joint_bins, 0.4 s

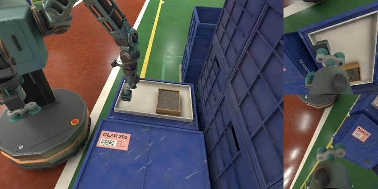R joints 131 -1 64 85 66 -42 -4, 511 12 760, 0 0 -100, 0 100 0, 40. L joints 130 4 -39 121 -29 -13 -9, 406 430 567, 1 -2 -100, -23 97 -2, 0. Torso joints 341. Camera 950 86 1137, -58 44 -69, 59 81 3

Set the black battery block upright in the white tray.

128 128 128 128 128 128 128 255 107 138 135 121 131 145 127 0 128
